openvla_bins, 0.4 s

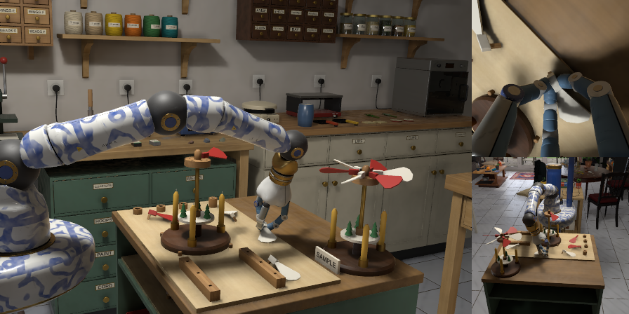R 70 178 1416, -27 82 50, 53 56 -64, 3, tips 0 -5 146, 14 10 146, -6 3 146. Base. Camera 519, 4 -97 -22

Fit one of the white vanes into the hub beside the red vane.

128 125 127 128 128 128 6 128 126 130 131 130 131 125 129 131 128 128 128
